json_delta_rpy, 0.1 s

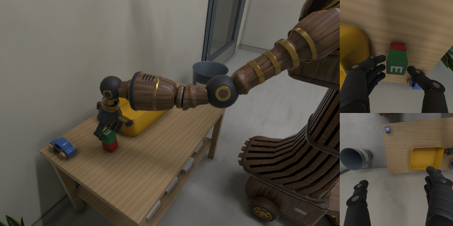R 665 43 1062, 0 0 -100, 0 100 0, 126, tips 0 -75 145, 23 74 147, 0 74 147, -23 74 147. L 670 580 593, 29 3 -96, -9 100 0, 49, tips 0 34 145, 23 -32 146, 0 -33 147, -23 -33 147. Camera 143 952 1154, 42 -67 -61, -84 -54 2

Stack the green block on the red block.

{"left": {"position": {"x": -0.8, "y": -0.5, "z": 13.3}, "grip": 0.68, "thumb": {"thumb_x": 0.0, "thumb_y": 8.7, "thumb_z": 0.0}, "index": {"index_x": 0.0, "index_y": -7.8, "index_z": 0.0}, "middle": {"middle_x": 0.0, "middle_y": -8.8, "middle_z": 0.0}, "ring": {"ring_x": 0.0, "ring_y": -8.8, "ring_z": 0.0}}}
